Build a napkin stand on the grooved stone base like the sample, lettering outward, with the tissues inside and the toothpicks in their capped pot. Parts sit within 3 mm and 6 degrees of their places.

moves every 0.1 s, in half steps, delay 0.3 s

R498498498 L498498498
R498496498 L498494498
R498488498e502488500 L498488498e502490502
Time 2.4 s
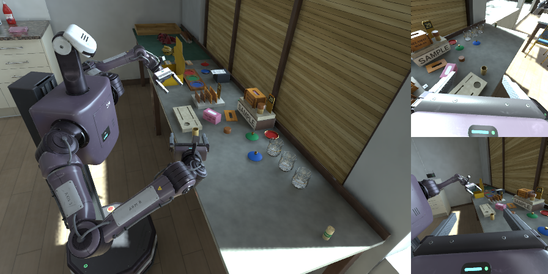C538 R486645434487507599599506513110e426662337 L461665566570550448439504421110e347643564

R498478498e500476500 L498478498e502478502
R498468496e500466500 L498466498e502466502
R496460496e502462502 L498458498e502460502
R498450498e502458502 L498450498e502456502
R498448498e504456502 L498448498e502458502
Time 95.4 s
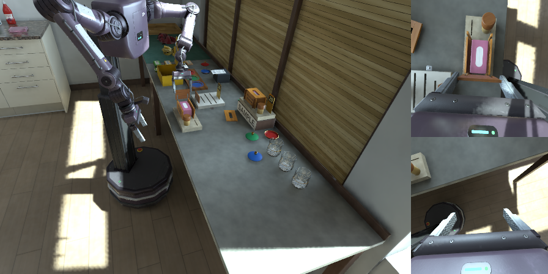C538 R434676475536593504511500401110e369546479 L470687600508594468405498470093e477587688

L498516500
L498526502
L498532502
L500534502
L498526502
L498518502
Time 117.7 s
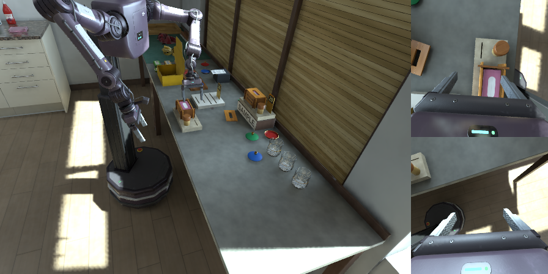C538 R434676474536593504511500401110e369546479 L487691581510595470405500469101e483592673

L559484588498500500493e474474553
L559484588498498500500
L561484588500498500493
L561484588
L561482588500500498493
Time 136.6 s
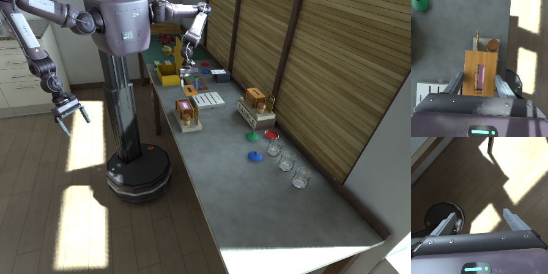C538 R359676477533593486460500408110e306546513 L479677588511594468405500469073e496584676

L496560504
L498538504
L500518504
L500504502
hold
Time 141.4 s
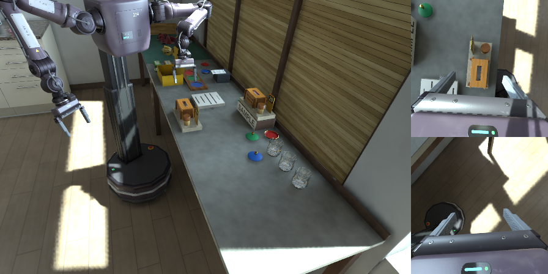C538 R359676477533593486460500408110e306546513 L475662586511594468405500467110e498579673

hold
hold
hold
hold
hold
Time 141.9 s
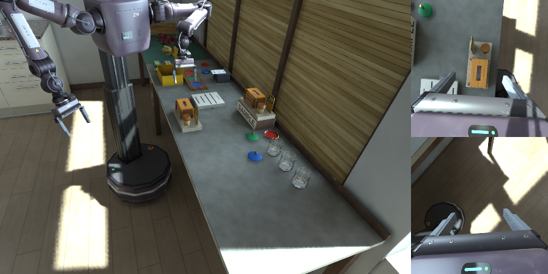C538 R359676477533593486460500408110e306546513 L475662586511594468405500467110e498579673

done
